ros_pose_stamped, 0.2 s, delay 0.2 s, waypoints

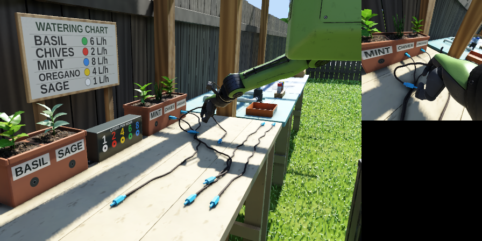R 400 -515 67, 43 5 -90, 35 -93 11, 12, tips 17 28 106, 18 66 107, 6 44 74, -10 40 66. Base. Camera 157 574 370, 28 -92 -26, -96 -29 0
pose: {position: {x: 0.4002, y: -0.5149, z: 0.0671}, orientation: {x: 0.957, y: 0.185, z: 0.221, w: 0.017}}
gripper: {position: 0.0119}
thumb: {thumb_x: 0.0170, thumb_y: 0.0278, thumb_z: 0.1059}
index: {index_x: 0.0175, index_y: 0.0658, index_z: 0.1068}
middle: {middle_x: 0.0062, middle_y: 0.0436, middle_z: 0.0736}
ring: {ring_x: -0.0097, ring_y: 0.0404, ring_z: 0.0659}
base: {forward: 0.0000, left: 0.0000, turn_left: 0.000}

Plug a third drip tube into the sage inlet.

pose: {position: {x: 0.3808, y: -0.5004, z: 0.0539}, orientation: {x: 0.921, y: 0.323, z: 0.211, w: -0.050}}
gripper: {position: 0.0127}
thumb: {thumb_x: 0.0172, thumb_y: 0.0267, thumb_z: 0.1071}
index: {index_x: 0.0174, index_y: 0.0672, index_z: 0.1082}
middle: {middle_x: 0.0058, middle_y: 0.0437, middle_z: 0.0743}
ring: {ring_x: -0.0102, ring_y: 0.0404, ring_z: 0.0658}
base: {forward: -0.0001, left: 0.0000, turn_left: -0.001}
